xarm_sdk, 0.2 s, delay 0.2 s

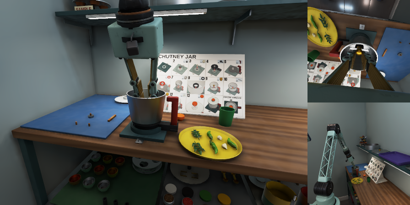R 727 -212 117, 14 -35 -93, 93 38 0, 24. Camera 416 180 266, 55 -78 -30, -81 -58 1
arm.set_servo_cartesian([727.2, -212.3, 117.2, 179.8, 22.0, 112.0])
arm.set_gripper_position(117)

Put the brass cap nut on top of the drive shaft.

arm.set_servo_cartesian([727.1, -212.4, 115.2, 179.8, 22.1, 112.0])
arm.set_gripper_position(190)
